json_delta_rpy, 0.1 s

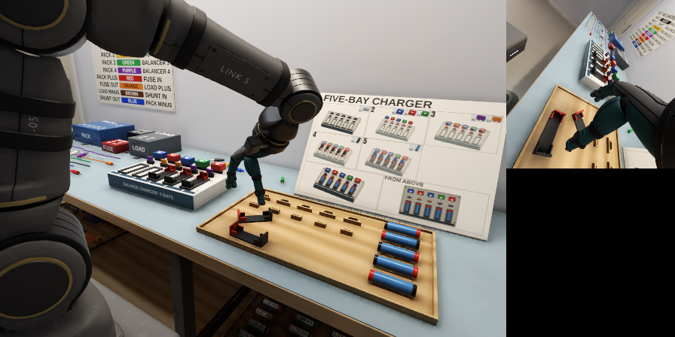R 385 -71 912, 1 0 -100, 33 94 0, 81, tips 13 -9 103, 18 88 105, 3 88 105. Base. Camera -40 -338 1130, 82 48 -32, 51 -86 3

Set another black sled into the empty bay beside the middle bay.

{"arm": {"position": {"x": -5.4, "y": -4.5, "z": -9.9}, "rotation": {"roll": -0.2, "pitch": 0.0, "yaw": 3.8}}}
